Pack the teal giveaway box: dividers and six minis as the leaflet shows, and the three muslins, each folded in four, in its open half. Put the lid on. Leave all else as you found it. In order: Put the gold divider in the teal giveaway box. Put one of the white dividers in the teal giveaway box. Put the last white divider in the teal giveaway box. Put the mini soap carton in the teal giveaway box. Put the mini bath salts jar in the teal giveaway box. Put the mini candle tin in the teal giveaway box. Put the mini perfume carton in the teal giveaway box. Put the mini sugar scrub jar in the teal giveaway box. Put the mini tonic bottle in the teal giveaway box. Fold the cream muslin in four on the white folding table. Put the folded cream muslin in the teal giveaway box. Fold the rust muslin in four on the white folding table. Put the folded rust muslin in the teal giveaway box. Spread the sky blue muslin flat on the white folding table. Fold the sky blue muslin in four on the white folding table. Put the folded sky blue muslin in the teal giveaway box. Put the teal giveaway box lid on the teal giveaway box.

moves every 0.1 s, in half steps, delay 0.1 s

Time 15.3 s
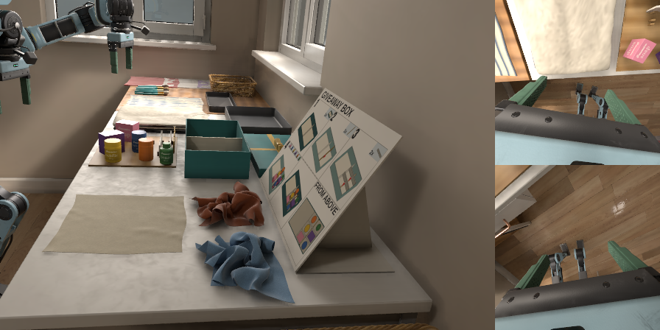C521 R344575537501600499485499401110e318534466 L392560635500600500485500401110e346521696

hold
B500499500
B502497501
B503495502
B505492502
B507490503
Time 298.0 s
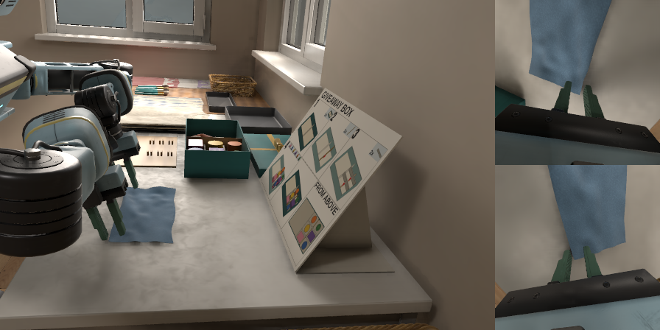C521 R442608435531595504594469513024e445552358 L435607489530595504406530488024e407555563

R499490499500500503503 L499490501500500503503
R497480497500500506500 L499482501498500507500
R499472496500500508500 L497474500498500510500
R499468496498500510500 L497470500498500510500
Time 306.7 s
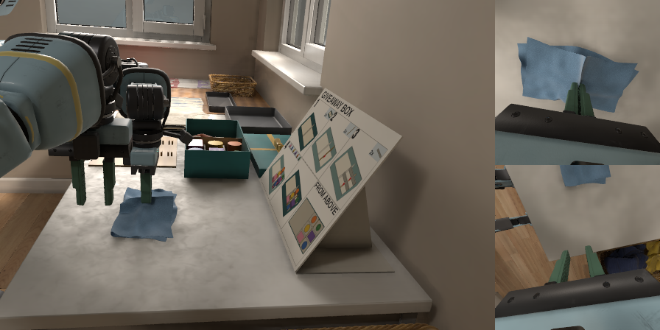C521 R445575403500600500599500513030e430538330 L451602463500600500510500401002e425550536

L500470500
L500478500
L501486499
hold
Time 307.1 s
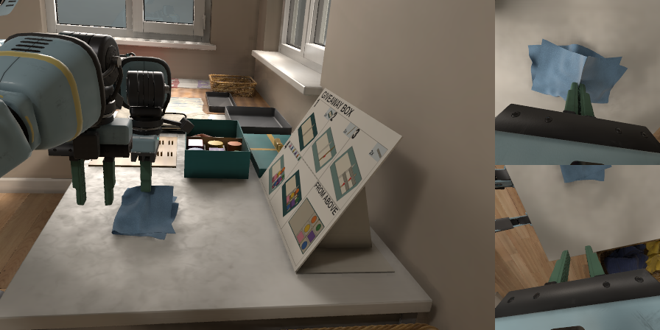C521 R445575403500600500599500513030e430538330 L451595463499600500510500401002e425547536

hold
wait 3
L500502500
L501506501
L501510501
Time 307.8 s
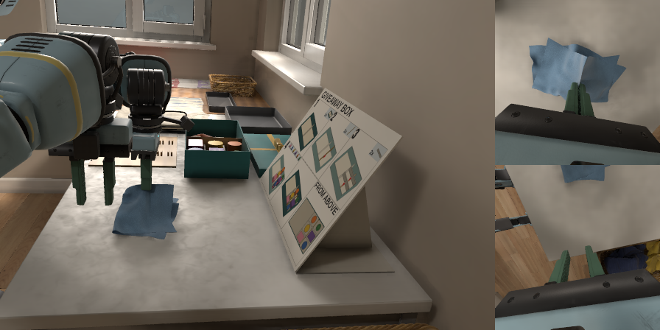C521 R445575403500600500599500513030e430538330 L451595463499600500510500401002e425546536

L500514500
L500516500501500499500
L500516500
L500512500
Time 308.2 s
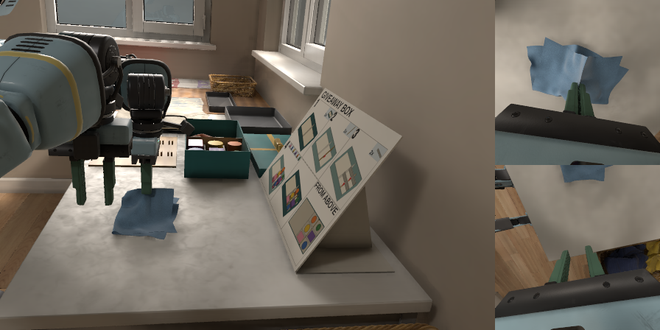C521 R445575403500600500599500513030e430538330 L451597463500600500510500401002e425548536

L500508500
L500504500
hold
hold
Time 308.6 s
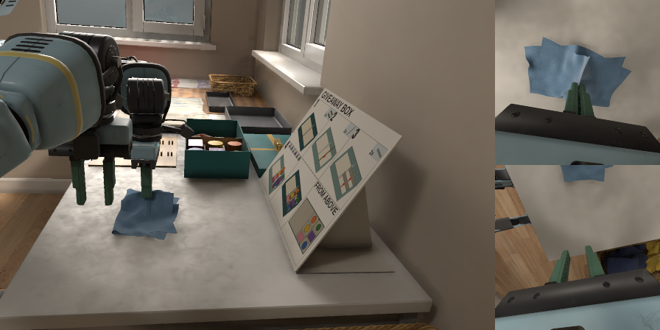C521 R445575403500600500599500513030e430538330 L451599463500600500510500401002e425549536

L500500500500500500534
hold
hold
hold
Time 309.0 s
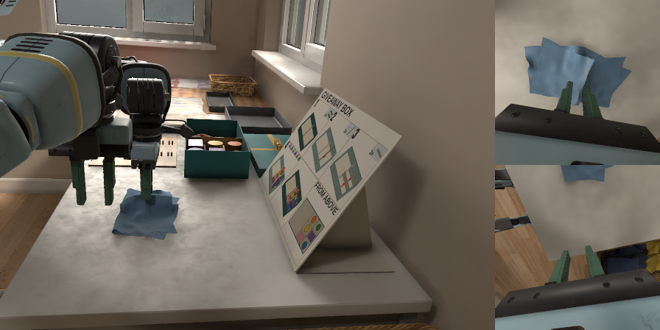C521 R445575403500600500599500513030e430538330 L451599463500600500510500401026e425549536

hold
hold
hold
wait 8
L500502500499500499503
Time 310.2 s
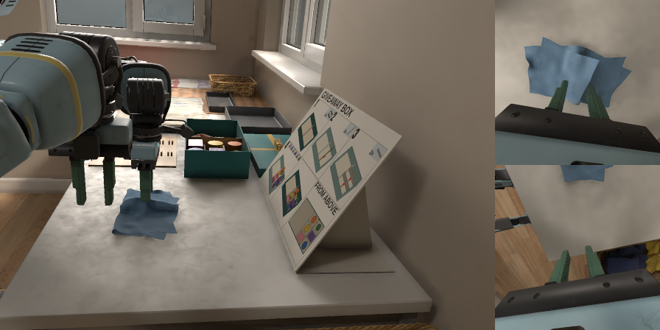C521 R445575403500600500599500513030e430538330 L451599463500600500510500401036e425549536

L499502501499500499510
L497504503
L496508501
L496512501
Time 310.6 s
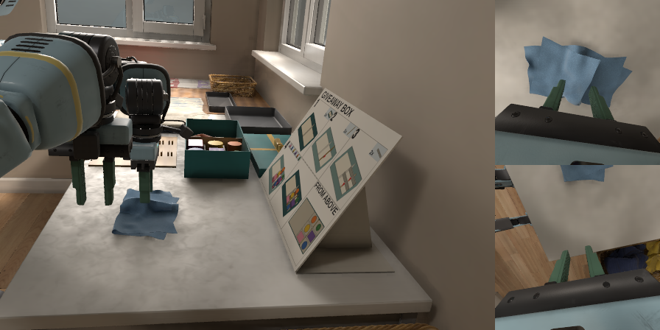C521 R445575403500600500599500513030e430538330 L451600463501600500510500401046e425549537

L497514503500498500500
L499518501
L500520500500500500503
L500520500
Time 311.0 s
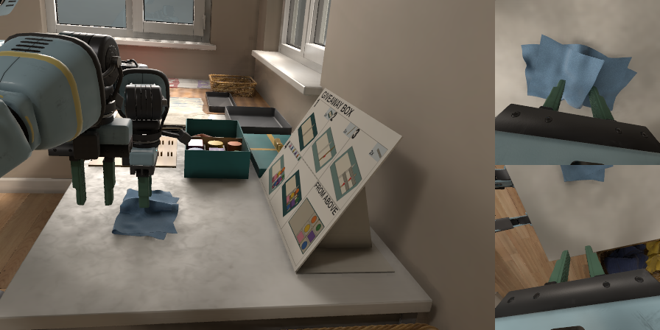C521 R445575403500600500599500513030e430538330 L450603463501600500511500401046e424551537

L500518500
L500514500e500500500
L500508500500500500503
L500504500
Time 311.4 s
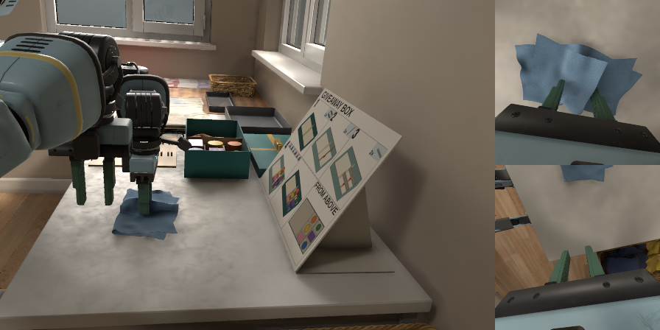C521 R445575403500600500599500513030e430538330 L450607463501600500511500401049e424553537

hold
hold
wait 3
L500500500500500500496
hold
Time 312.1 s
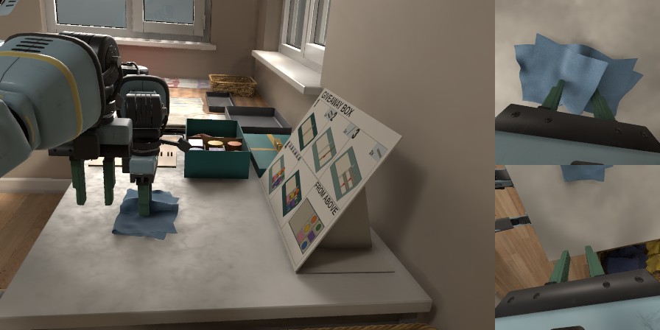C521 R445575403500600500599500513030e430538330 L450607463501600500511500401049e424553537

L500500500500500500496
hold
L500500500500500500496
hold
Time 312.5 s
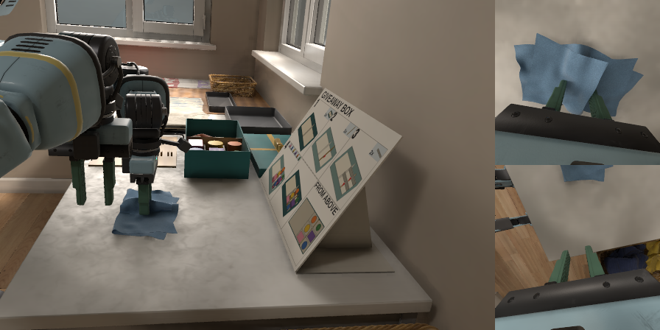C521 R445575403500600500599500513030e430538330 L450607463501600500511500401041e424553537

L500500500500500500496
hold
L500500500500500500496
hold
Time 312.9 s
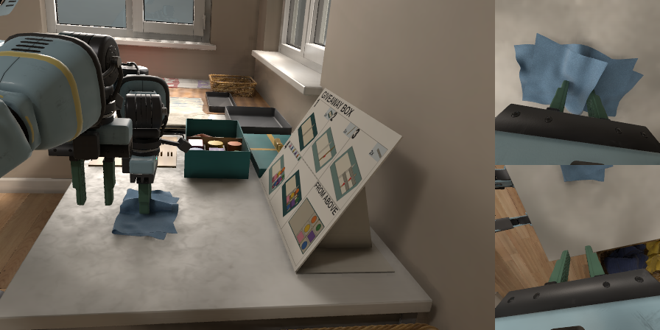C521 R445575403500600500599500513030e430538330 L450607463501600500511500401033e424553537

L500500500500500500496
hold
L500500500500500500497
hold
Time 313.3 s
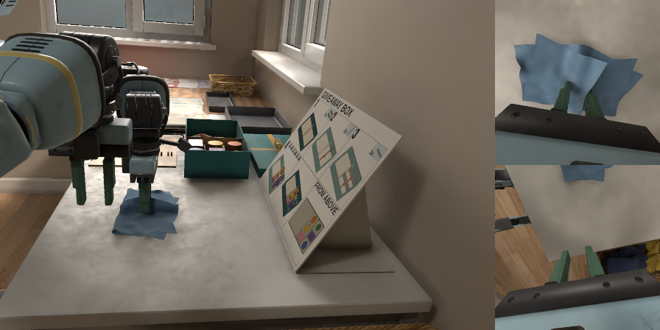C521 R445575403500600500599500513030e430538330 L450607463501600500511500401025e424553537

hold
hold
L500500500500500500496
hold
L500500500500500500496
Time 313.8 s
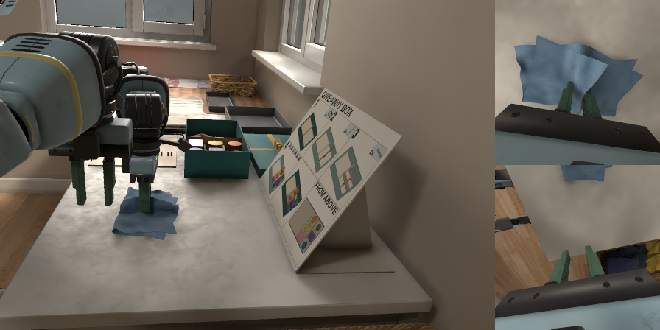C521 R445575403500600500599500513030e430538330 L450607463501600500511500401018e424553537

hold
L500500500500500500497
hold
hold
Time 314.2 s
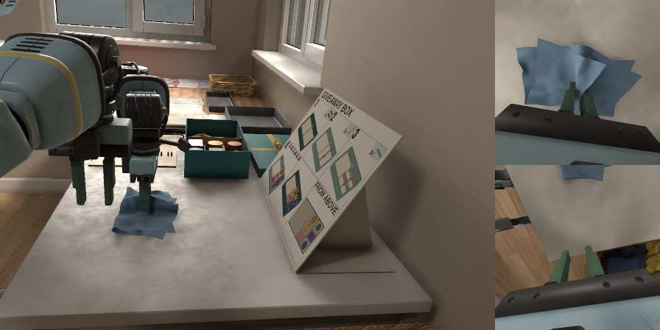C521 R445575403500600500599500513030e430538330 L450607463501600500511500401011e424553537

hold
L500500500500500500497
hold
L500500500500500500497
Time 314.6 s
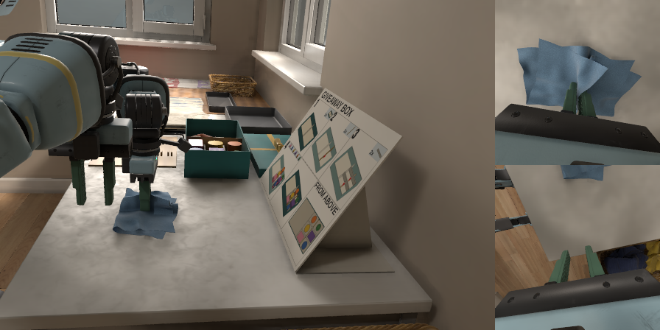C521 R445575403500600500599500513030e430538330 L450607463501600500511500401006e424553537

hold
hold
hold
hold
L500500500500500500506
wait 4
L500494500
L500490500
L501482501
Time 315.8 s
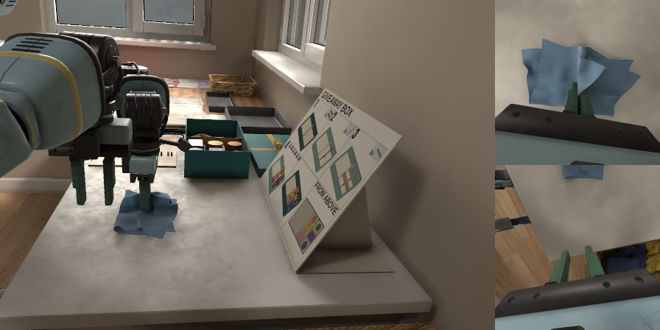C521 R445575403500600500599500513030e430538330 L450607463501600500511500401002e424552537

L501474501
L500468500
L501468499
L501468499500500503500
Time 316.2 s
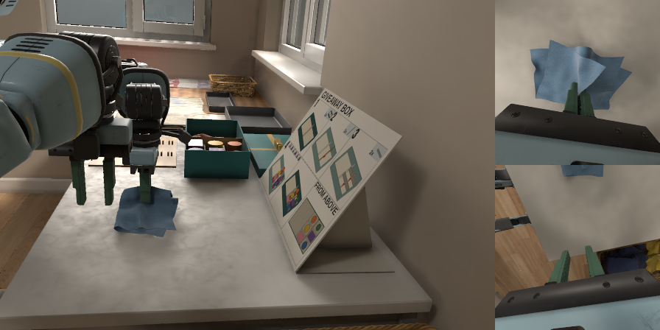C521 R445575403500600500599500513030e430538330 L450602463501600500511500401002e424550537

L500472500
L500480500
L500486500
L500492500
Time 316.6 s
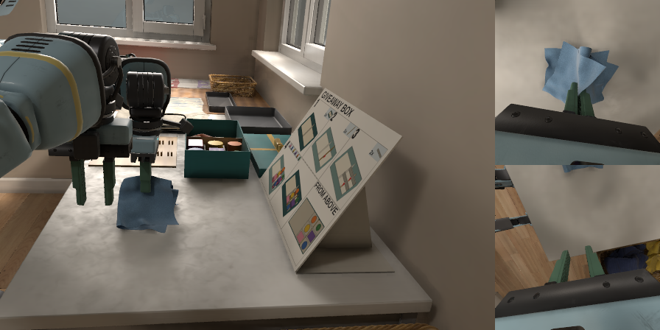C521 R445575403500600500599500513030e430538330 L450596463499600500511500401002e424547537

hold
hold
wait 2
L500504500
L500510500
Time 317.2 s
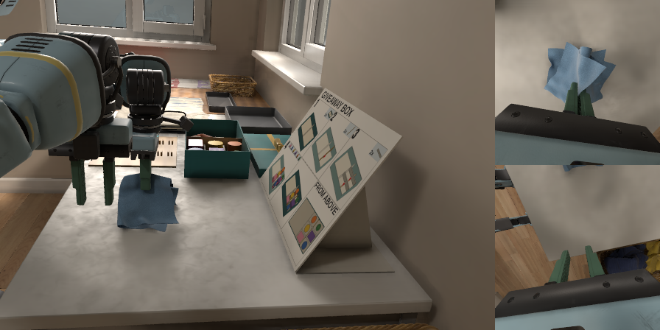C521 R445575403500600500599500513030e430538330 L450595463499600500511500401002e425547537

L500516500
L500522500501500499500
L499526501
L497528500
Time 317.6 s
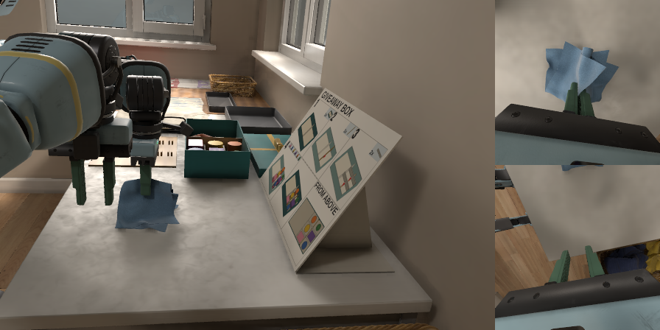C521 R445575403500600500599500513030e430538330 L450598463500600500511500401002e425548537

L500526500
L500524500e500506500
L500518500
L500510500
